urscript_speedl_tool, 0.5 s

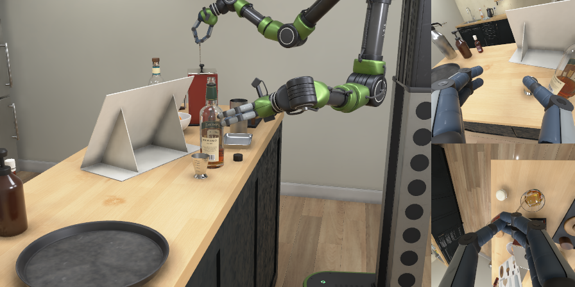R -83 238 2429, -42 91 3, 90 42 -7, 0, tips 0 -4 144, 12 3 146, -12 3 146. L 28 364 1431, -94 33 9, 18 26 95, 68, tips 0 43 145, 12 -42 147, -12 -42 146. Base. Camera 1491, 0 29 96, 100 1 0

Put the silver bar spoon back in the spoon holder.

speedl(in_tool([0.004, 0.010, -0.005, 0.00, 0.00, 0.00]), a=5) # right
rq_move(255) # right
set_thumb([0.000, 0.000, 0.000]) # right
set_index([0.000, 0.000, 0.000]) # right
set_middle([0.000, 0.000, 0.000]) # right
speedl(in_tool([0.000, 0.000, -0.002, 0.00, 0.00, 0.00]), a=5) # left
rq_move(118) # left
set_thumb([0.000, 0.000, 0.000]) # left
set_index([0.000, 0.000, 0.000]) # left
set_middle([0.000, 0.000, 0.000]) # left
set_base([0.000, 0.000, 0.000])
